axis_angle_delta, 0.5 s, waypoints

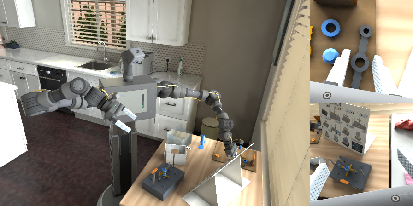R 506 -120 490, 41 71 -58, 86 -50 0, 110. L 496 651 26, 46 31 -83, 55 -83 0, 36. Base. Camera 1372 -379 1016, -83 36 -42, 38 92 4

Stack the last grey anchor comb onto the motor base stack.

right position: 0.0 0.0 0.0
left position: 0.0 0.0 0.0; rotation: -0.12 -0.99 0.02 0.5; gripper: 2.2
